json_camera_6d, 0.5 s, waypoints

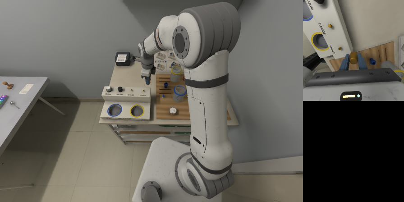R -21 -130 738, 1 54 84, 24 -82 53, 25. Base. Head 20 57. Camera 717, 0 -54 -84
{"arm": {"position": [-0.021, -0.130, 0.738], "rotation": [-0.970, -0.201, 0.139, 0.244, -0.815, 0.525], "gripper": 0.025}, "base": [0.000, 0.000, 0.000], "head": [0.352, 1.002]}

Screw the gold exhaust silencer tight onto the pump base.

{"arm": {"position": [-0.050, -0.103, 0.699], "rotation": [-0.984, -0.143, 0.103, 0.176, -0.828, 0.532], "gripper": 0.000}, "base": [0.000, 0.000, -0.001], "head": [0.352, 1.002]}
